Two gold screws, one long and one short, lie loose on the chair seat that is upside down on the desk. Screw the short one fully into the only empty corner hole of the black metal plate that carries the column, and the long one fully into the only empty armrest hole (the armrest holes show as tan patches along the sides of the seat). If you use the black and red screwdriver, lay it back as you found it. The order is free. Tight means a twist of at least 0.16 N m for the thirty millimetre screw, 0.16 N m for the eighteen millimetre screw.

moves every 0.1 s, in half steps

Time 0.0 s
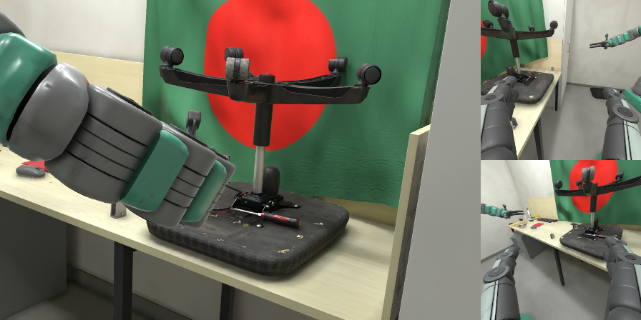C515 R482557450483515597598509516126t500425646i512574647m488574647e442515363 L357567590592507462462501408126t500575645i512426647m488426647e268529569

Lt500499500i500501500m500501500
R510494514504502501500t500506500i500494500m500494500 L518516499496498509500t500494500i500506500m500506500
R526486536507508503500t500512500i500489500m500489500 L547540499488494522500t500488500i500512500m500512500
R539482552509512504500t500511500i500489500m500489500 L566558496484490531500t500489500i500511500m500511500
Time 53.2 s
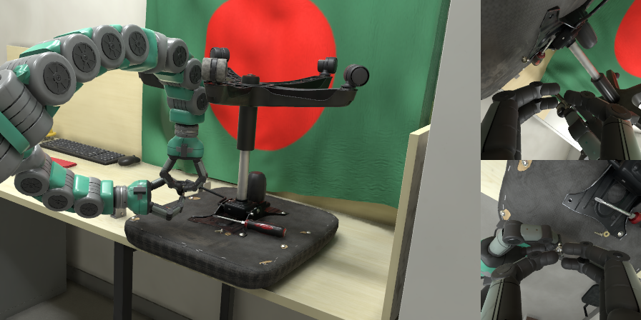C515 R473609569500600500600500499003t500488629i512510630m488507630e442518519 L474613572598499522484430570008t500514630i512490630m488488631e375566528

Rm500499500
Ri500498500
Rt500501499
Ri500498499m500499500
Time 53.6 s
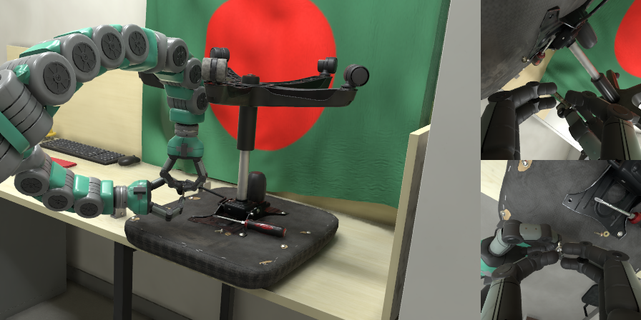C515 R473608569500600500600500499003t500489629i512510631m488507630e442518519 L474613572598499522484430570011t500515630i512487630m488487631e375566528

Rt500502499
hold
hold
hold
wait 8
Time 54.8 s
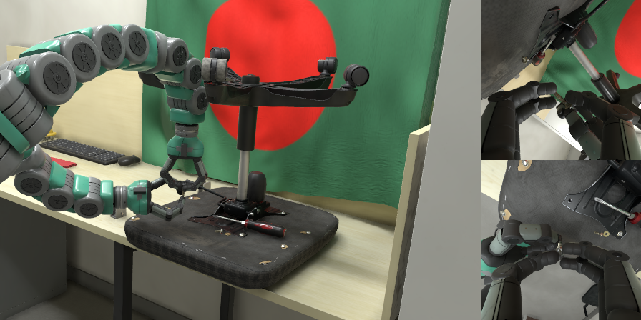C515 R473608569500600500600500499002t500489629i512510631m488506630e442518519 L474613572598499522484430570011t500515630i512487631m488486631e375566528

L481504494
L459506490
L449502488
L447502490
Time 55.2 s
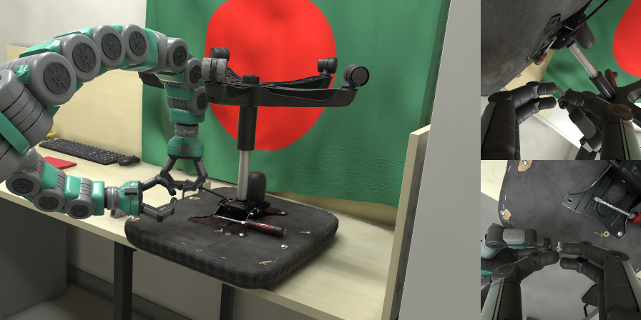C515 R473608569500600500600500499002t500489629i512510631m488506630e442518519 L467614571598500522484430570011t500515630i512487631m488486631e374565524

L447502488
R500502498500498498500 L447500488
R503510494505488493500 L449496488
R504516489511474488500 L449498488
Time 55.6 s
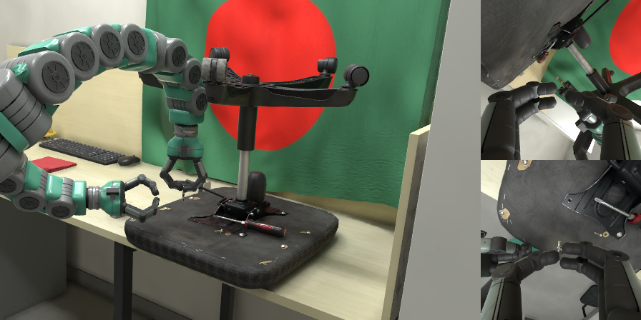C515 R473609569501600501600499502002t500489629i512510631m488506630e441517518 L456614568598500522484430570011t500515630i512487631m488486631e373563519

R507518485513466484500 L449498488
R511516484513464484500 L451498489
R516518481513466484500 L469500494
R517518477513466484500 L489500496
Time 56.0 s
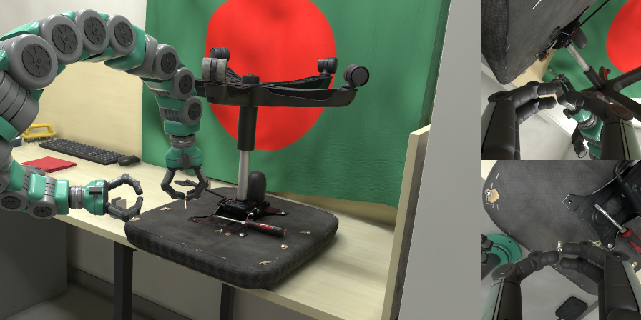C515 R476613566510599511596487526002t500489629i512510631m488506630e436514514 L447613566598499522484430570011t500515630i512487631m488486631e371562515

R519516475514466482500
R521516476514466482500
R524516472509466483500e502496470
R526514468505464483500e508496469
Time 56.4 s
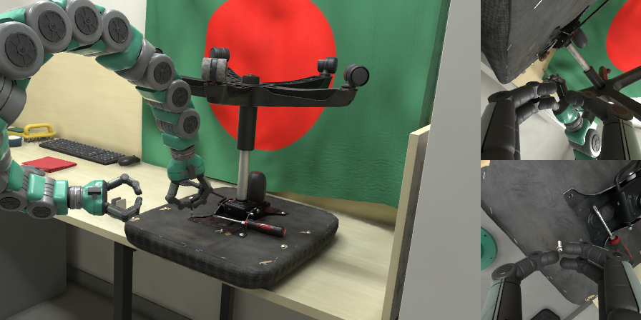C515 R480617561517596524585474546002t500489629i512510631m488506630e435511507 L447613566598499522484430570011t500515630i512487631m488486631e371563515

R533514466502464480500e519498467
R535514464502464480500 L500500500
R542514459502466480500t500501500i500497498
R545512458501466482500
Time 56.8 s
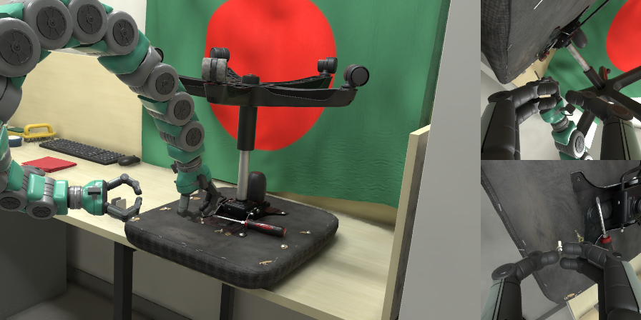C515 R488619554523592531566462565002t500489629i512510631m488506630e441511499 L447613566598499522484430570011t500515630i512487631m488486631e371563515

R547512458501466482500
R549510458501464482500
R553506459499464484500
R555504460494462489500
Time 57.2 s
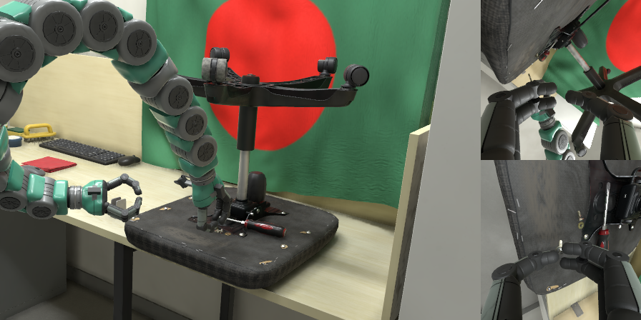C515 R498621545525589537543455579002t500489629i512509630m488506630e452513486 L447613566598499522484430570011t500515630i512487631m488486631e371563515

R559502460494462491500
R561502461494462491500
R558502462494464491500
R556504464492464490500
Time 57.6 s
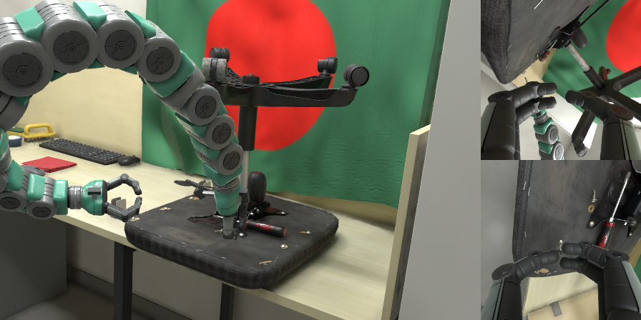C515 R510622538521589540517457589002t500489629i512509630m488506630e466516474 L447613566598499522484430570011t500515630i512487631m488486631e371563515

R549504467487464493500
R544502472484464499500
R538502473481464502500
R537502475481466502500
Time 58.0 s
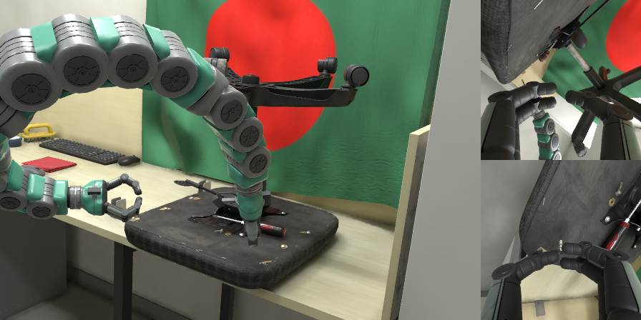C515 R519622531512593535492466594002t500489629i512509630m488506630e474521470 L447613566598499522484430570011t500515630i512487631m488486631e371563515

R532506480479466502500
R525506485479466502500
R518504491479466502500
R513506494479466502500
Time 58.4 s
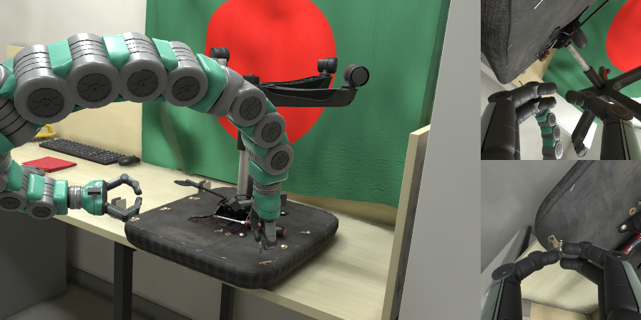C515 R525623527503597524470478593002t500489629i512509630m488506630e477526477 L447613566598499522484430570011t500515630i512487631m488486631e371563515

R509508496479466502500
R507506497480466500500
R505510497477466502500
R504508501480468500500
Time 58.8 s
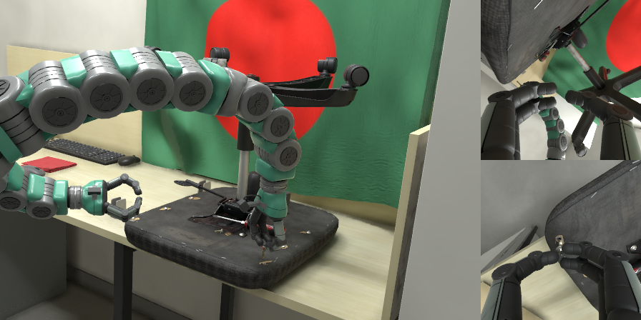C515 R526625526498600509448491585002t500489629i512509630m488506630e479530488 L447613566598499522484430570011t500515630i512487631m488486631e371563515

R502506500487478502500
R502502500
hold
hold
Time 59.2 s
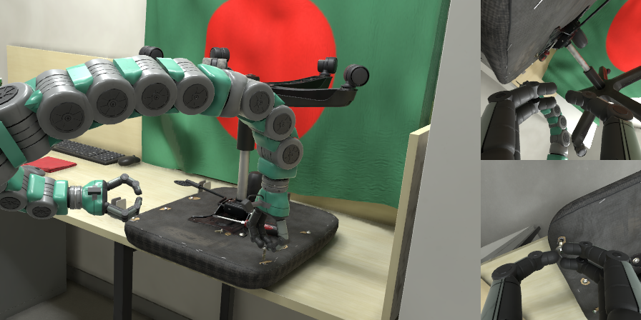C515 R526626526497600504440495580002t500489629i512509630m488506630e479532492 L447613566598499522484430570011t500515630i512487631m488486631e371563515

R498502502496500497500
R497504504493500495500
R497504506491500492500
R497506506491500492500
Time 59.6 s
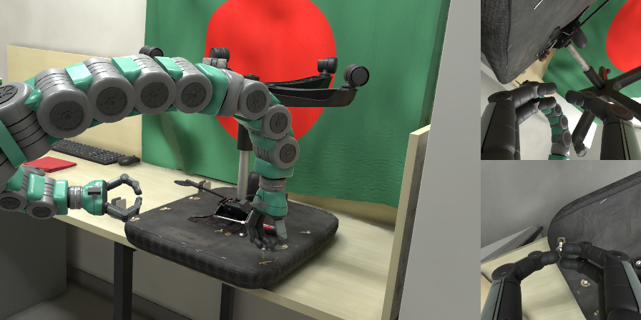C515 R526626526500600500440500580002t500489629i512509630m488506630e477532494 L447613566598499522484430570011t500515630i512487631m488486631e371563515

R497506504
R500508502
hold
hold
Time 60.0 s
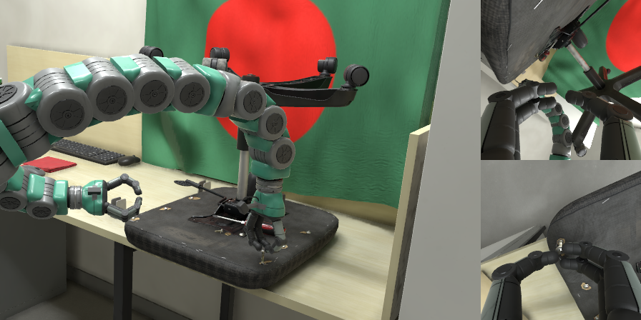C515 R526628526502600497440503580002t500489629i512509630m488506630e477532496 L447613566598499522484430570011t500515630i512487631m488486631e371563515

hold
hold
R502502502
hold
R500504500
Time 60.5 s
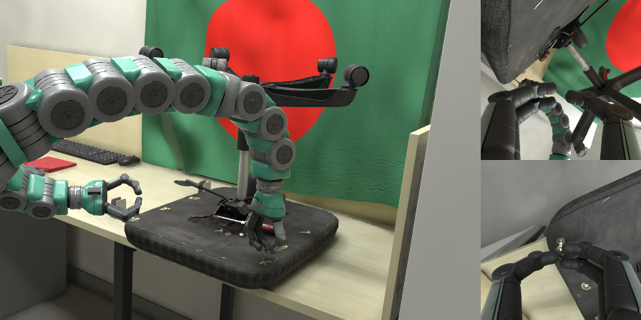C515 R526628527502600497440503580002t500489629i512509630m488506630e477532496 L447613566598499522484430570011t500515630i512487631m488486631e371563515

hold
R500502500
R502502500
R500504500
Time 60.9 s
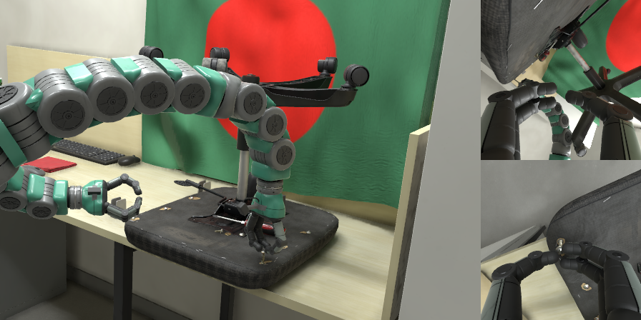C515 R526629527502600497440503580002t500489629i512509630m488506630e477533496 L447613566598499522484430570011t500515630i512487631m488486631e371563515

hold
hold
hold
R500502500500516500500
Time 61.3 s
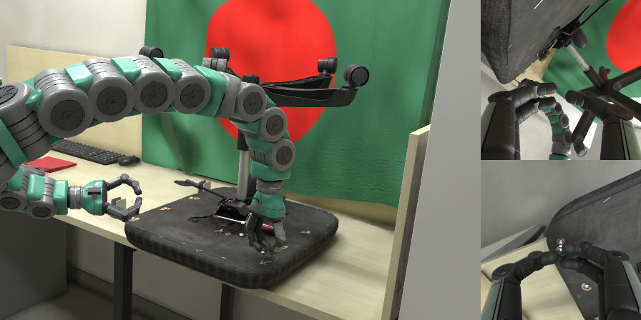C515 R526629527502600497440503580002t500489629i512509630m488506630e477533496 L447613566598499522484430570011t500515630i512487631m488486631e371563515

R502502498500532500500
R502502498500540500500
R502502498500542500500
R500502498500542500500
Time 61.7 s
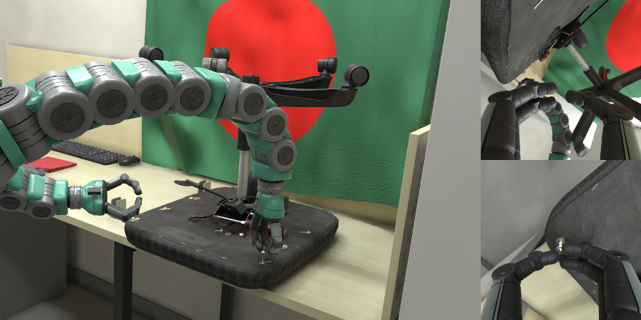C515 R526629527501600497465503594002t500489629i512509630m488506630e477534497 L447613566598499522484430570011t500515630i512487631m488486631e371563515

R500502498500540500500
R498502498500540500500
R498500498500540500500t500502499i500498500
R500500498500540500500
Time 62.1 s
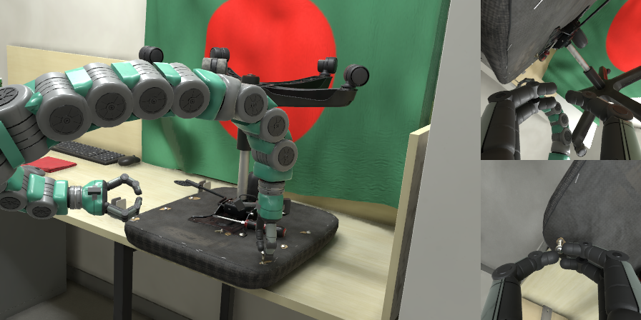C515 R526629526501600497493503600002t500489629i512509631m488506630e477535497 L447613566598499522484430570011t500515630i512487631m488486631e371563515

R500500498500540500500
R500500498500540500500
R500498498500540500500
R500498500500540500500
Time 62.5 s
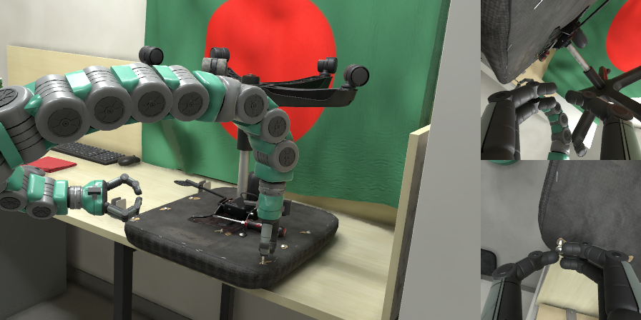C515 R526629526499600497521503598002t500489630i512509631m488506630e476536497 L447613566598499522484430570011t500515630i512487631m488486631e371563515

R502498500500540500500
R502500498500540500500
R500500498500538500500
R498500500498538500500
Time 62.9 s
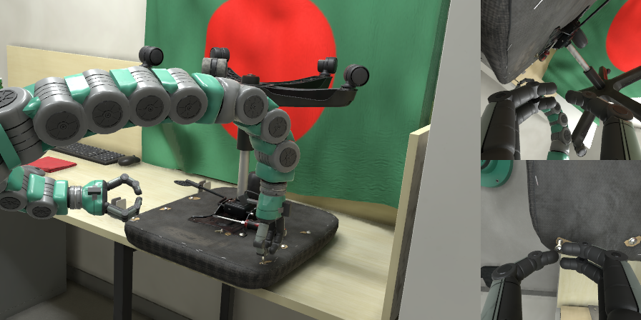C515 R527629525499600497547503588002t500488630i512509631m488506630e476537497 L447613566598499522484430570011t500515630i512487631m488486631e371563515

R498500500498540500500
R498500500500540500500
R500498498500540500500
R500498500500540500500
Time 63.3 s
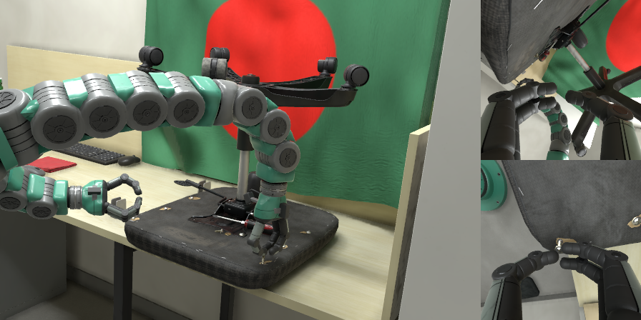C515 R526629525498600497570503571002t500489630i512509631m488506630e475539498 L447613566598499522484430570011t500515630i512487631m488486631e371563515

R500498500500538500500
R498498500500524500500e492514509
Re495508507
R500498502
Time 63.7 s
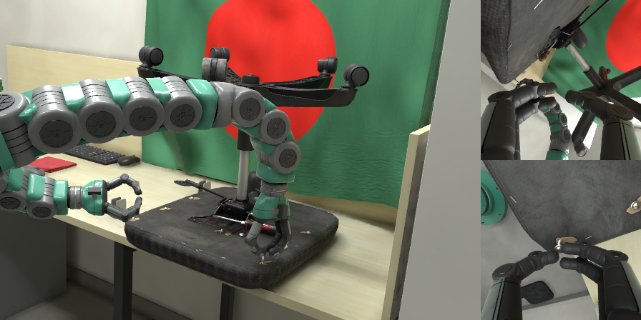C515 R526629525498600498580503560002t500489630i512509631m488506630e473542499 L447613566598499522484430570011t500515630i512487631m488486631e371563515

R500498502500500500500
Rt500502499m500499500
Rt500501500i500499500
Rt500499500i500501500m500501500
Rt500498500i500502500m500502500
Rt500497500i500503500m500503500
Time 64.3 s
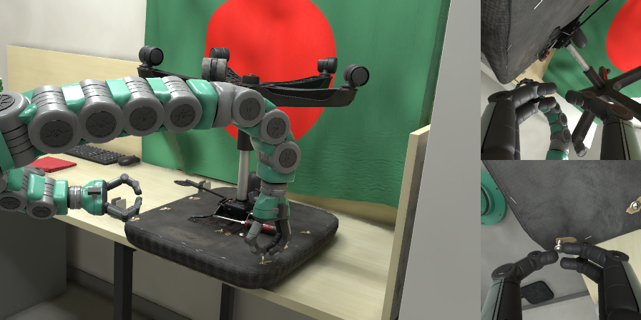C515 R526629525498600498580503560004t500487630i512510631m488506630e473542499 L447613566598499522484430570011t500515630i512487631m488486631e371563515

Rt500497500i500503500m500504500
Rt500494500i500506500m500508500
Rt500494500m500508501
R500500500t500497499
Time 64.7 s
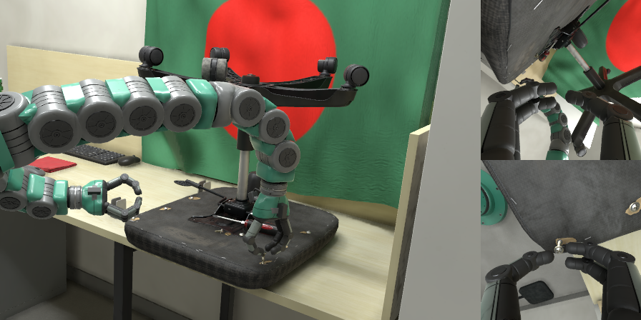C515 R526629525498600498580503560017t500481630i512515631m488514630e473542500 L447613566598499522484430570011t500515630i512487631m488486631e371563515

Rt500500499
Rt500502499
R496506501503500496500
R489510504505500495500t500501500
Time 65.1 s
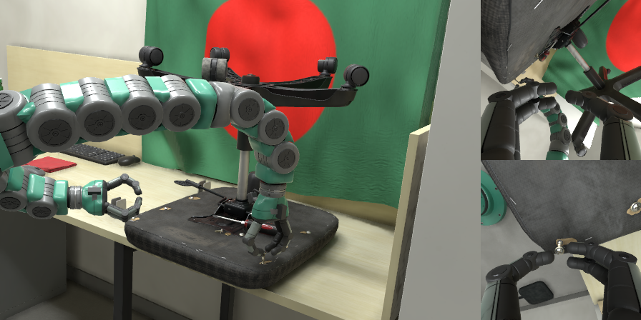C515 R526630525499600499580502560016t500483629i512516631m488516631e473541499 L447613566598499522484430570011t500515630i512487631m488486631e371563515

R491508506
hold
hold
hold
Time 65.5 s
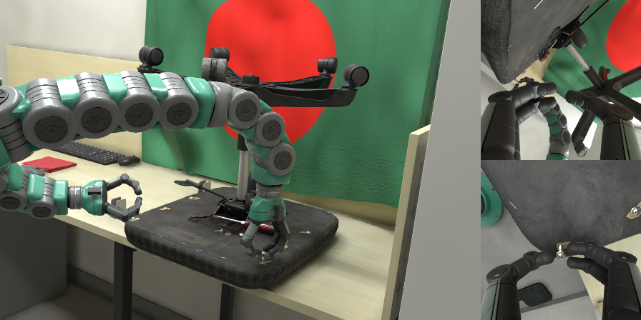C515 R525630526500600500580500560016t500483629i512516631m488516631e472540498 L447613566598499522484430570011t500515630i512487631m488486631e371563515

R498500500500458500500
R500500500500416500500
R502498500500396500500
R500500500500394500500
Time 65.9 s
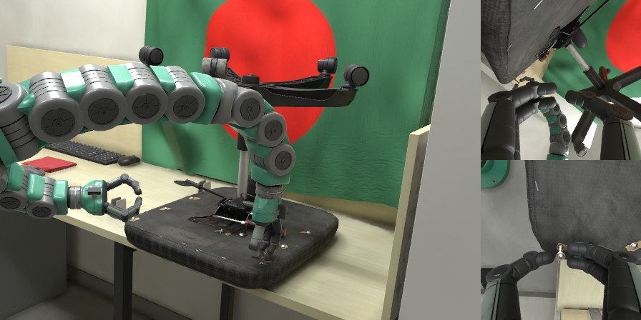C515 R525631526500600499536501593016t500483629i512516631m488516631e475537496 L447613566598499522484430570011t500515630i512487631m488486631e371563515

R500498500502394500500 L500500500
R500500500502394500500
R500500500500394500500
R502498500500392500500
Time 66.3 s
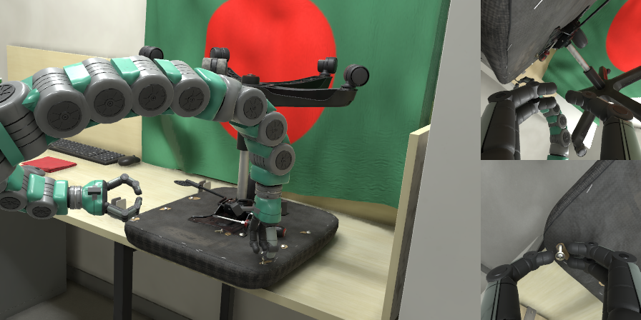C515 R525630526500600500462500593016t500483629i512516631m488516631e477533494 L447613566598499522484430570011t500515630i512487631m488486631e371563515

R500500500500394500500
R500500500500394500500
R498500500500394500500
R500500500500392502500
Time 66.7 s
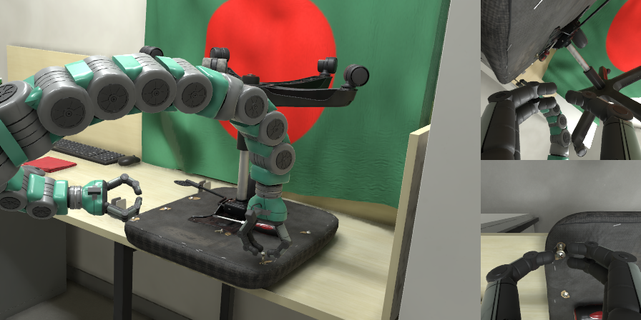C515 R525630526501600500409501542016t500483629i512516631m488516631e478532494 L447613566598499522484430570011t500515630i512487631m488486631e371563515

R500502498500394502500
R500502500500400500500
R498500500500436500500
R500500500500474500500
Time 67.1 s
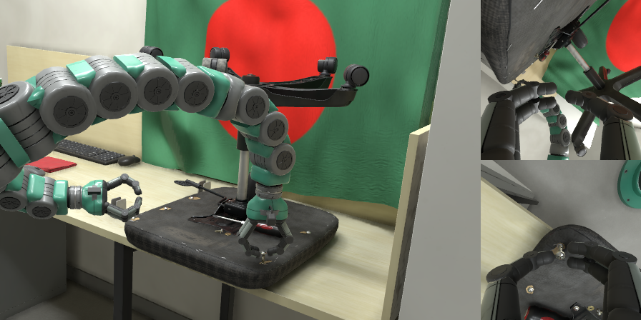C515 R525630526500600500401500487016t500483629i512516631m488516631e478532494 L447613566598499522484430570011t500515630i512487631m488486631e371563515

R500500500
hold
R500498500500500500500
hold
hold
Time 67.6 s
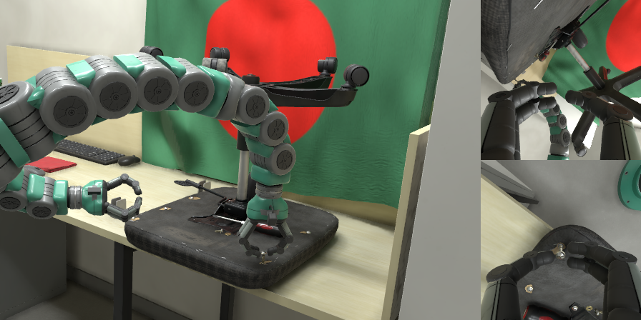C515 R525630526500600500401500486016t500483629i512516631m488516631e478531494 L447613566598499522484430570011t500515630i512487631m488486631e371563515

hold
Re506492499
hold
hold
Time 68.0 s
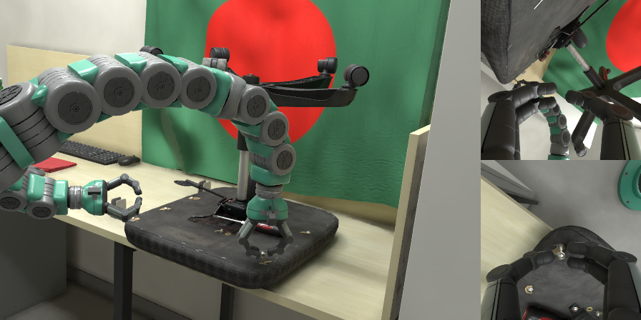C515 R524630526500600500401500486016t500483629i512516631m488516631e479531493 L447613566598499522484430570011t500515630i512487631m488486631e371563515

R500500502 L500500500
hold
R500500500 L500500500
hold
L500500500
R502500500
R502502500
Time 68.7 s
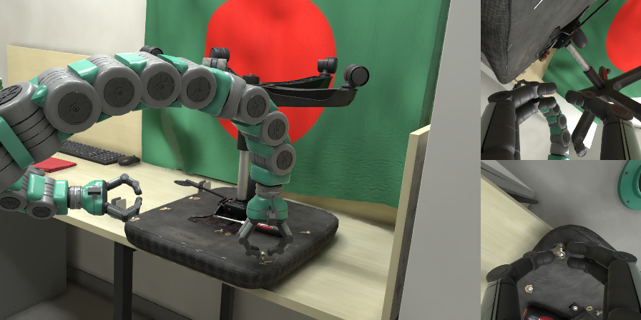C515 R525630526500600500401500486016t500483629i512516631m488516631e479531493 L447613566598499522484430570011t500515630i512487631m488486631e371563515

R502504498
Rt500501500i500498499m500498500
Rt500505500i500494499m500495500
Ri500495500m500495500
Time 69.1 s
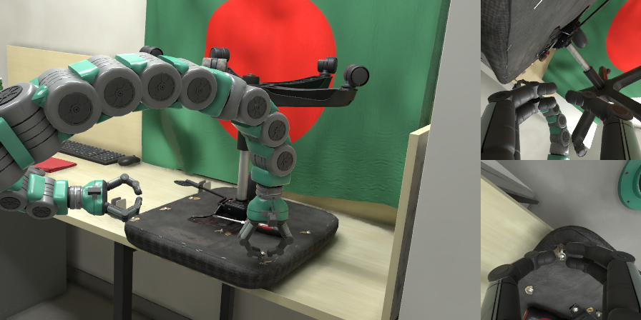C515 R525631526500600500401500486013t500484629i512514630m488514631e479531493 L447613566598499522484430570011t500515630i512487631m488486631e371563515

Rt500504500i500495500m500495500
Rt500498500i500495500m500495500
R500500500i500495500m500495500
Ri500495500m500499500
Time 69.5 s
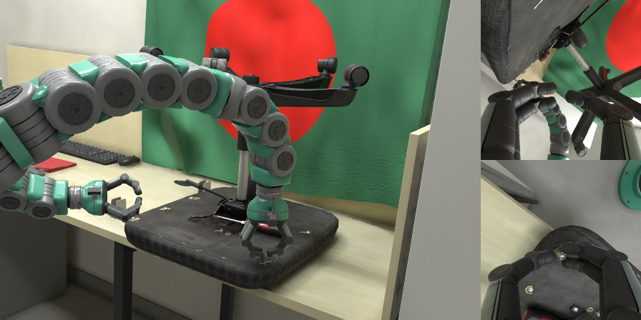C515 R525631526500600500401500486006t500484630i512507631m488508631e479531493 L447613566598499522484430570011t500515630i512487631m488486631e371563515

Rt500502499i500500499m500499499
Rt500503499i500500499m500499499
hold
Rt500503499i500499499m500497499
Ri500498499
hold
Rt500503499
hold
Rm500497498
hold
R500500500500502500500
R500500500500536500500i500498500
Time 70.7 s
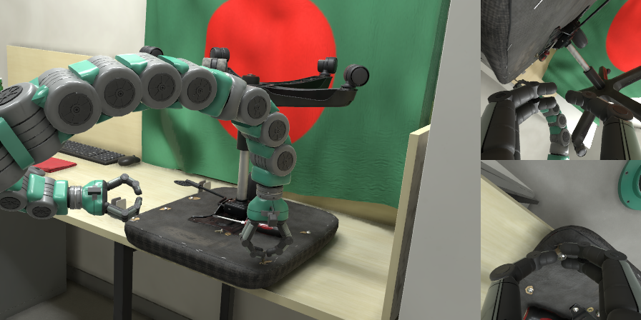C515 R525631526500600500401500486004t500487629i512507630m488508631e479531493 L447613566598499522484430570011t500515630i512487631m488486631e371563515

R500500500500578500500
R500500500500604500500t500503499i500498499m500497499
R500500500500610500500i500498499m500497499
R500500500500610500500t500504498
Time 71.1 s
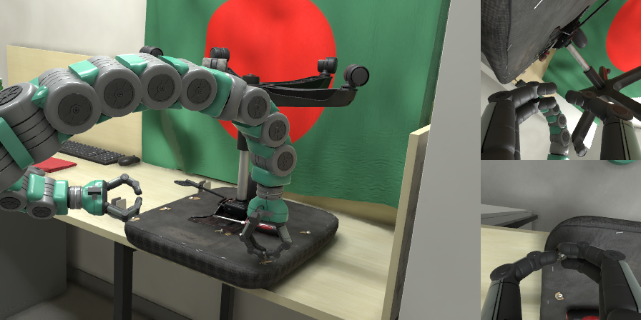C515 R525631526500600500412500548002t500487629i512506630m488507630e479531493 L447613566598499522484430570011t500515630i512487631m488486631e371563515

R500500500500610500500
R500500500500610500500t500503499
R500500502500610500500
R502500502500576500500
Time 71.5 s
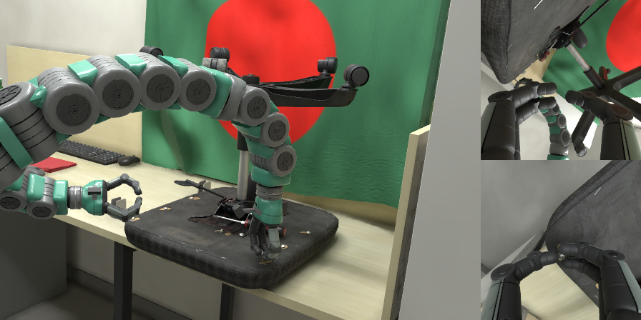C515 R525631525500600500471500596002t500488629i512505630m488507631e479531493 L447613566598499522484430570011t500515630i512487631m488486631e371563515

R502500502500534500500t500504498i500499499m500496498
hold
hold
R500500502500546500500i500499500
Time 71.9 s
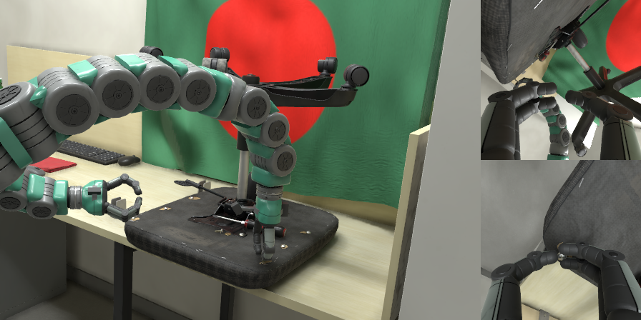C515 R525631525500600500486500599001t500488630i512505629m488506630e479531493 L447613566598499522484430570011t500515630i512487631m488486631e371563515

R502500502500592500500
R502500502500616500500
R502500500500618500500
R502500500500620500500e504496499
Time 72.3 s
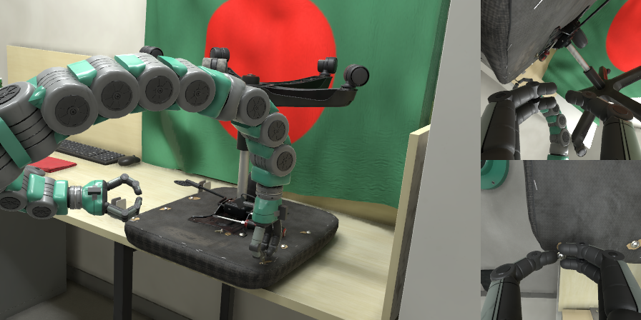C515 R525631526500600500555500584001t500487630i512505630m488506630e479532493 L447613566598499522484430570011t500515630i512487631m488486631e371563515

R502500500500618500500
R502502498500620500500
R502502500502620500500 L500500500
R502502500500618500500
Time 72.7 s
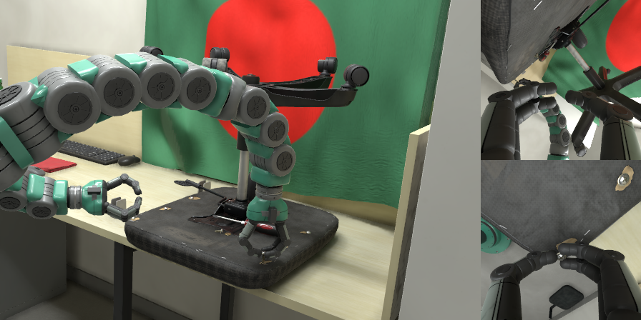C515 R525631526500600500599500515001t500487630i512505630m488506630e479531493 L447613566598499522484430570011t500515630i512487631m488486631e371563515

R502500500500610500500
R502500500500572500500
R502500500500530500500
R502500498500506500500
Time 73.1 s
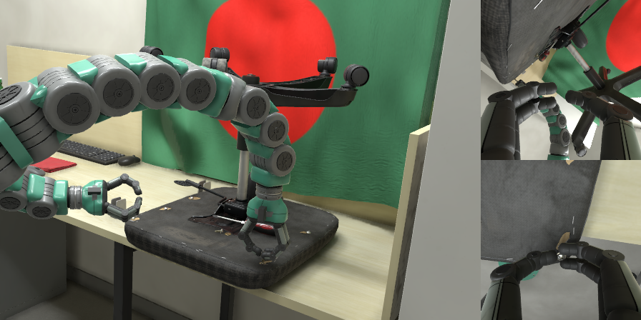C515 R525631526500600500593500463001t500487630i512505630m488506630e479531493 L447613566598499522484430570011t500515630i512487631m488486631e371563515

hold
hold
Rt500502498i500502500m500500499
Rt500499499i500507501m500506500
Rt500497500i500510501m500509501
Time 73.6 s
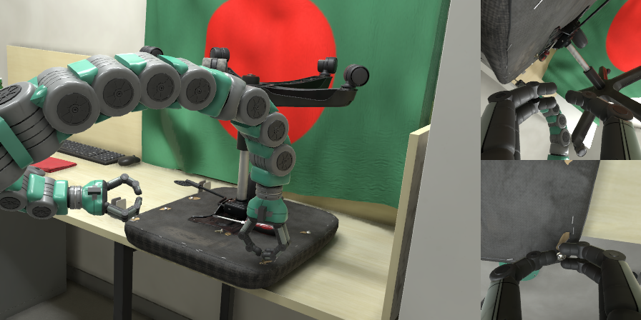C515 R525631526500600500593500462005t500486630i512507630m488508630e479531493 L447613566598499522484430570011t500515630i512487631m488486631e371563515

Rt500497500i500509501m500509501
Rm500505500
Ri500502500m500502500
hold
hold
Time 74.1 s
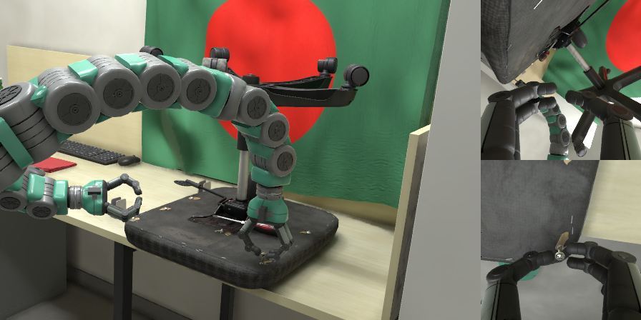C515 R525631526500600500593500463016t500483630i512516631m488515631e479531493 L447613566598499522484430570011t500515630i512487631m488486631e371563515

R499496496
R498492491500492500500
R500492492500454500500
R503498496500410500500
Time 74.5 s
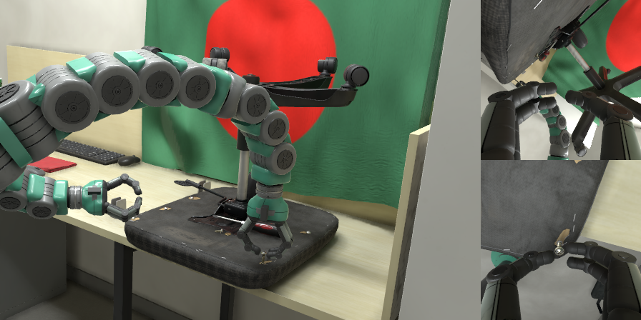C515 R525630524500600500599500483016t500483630i512516631m488515631e479530492 L447613566598499522484430570011t500515630i512487631m488486631e371563515

R506502499500386500500
R506502501500382500500
R506500503500382500500
R505500505500380500500
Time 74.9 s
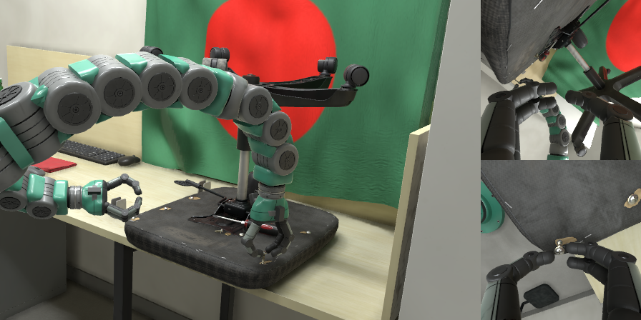C515 R526630525500600501579500561016t500483630i512516631m488515631e480530492 L447613566598499522484430570011t500515630i512487631m488486631e371563515

R503500505500380500500
R501498504500380500500
R501498506500380498500
R501500506500382498500
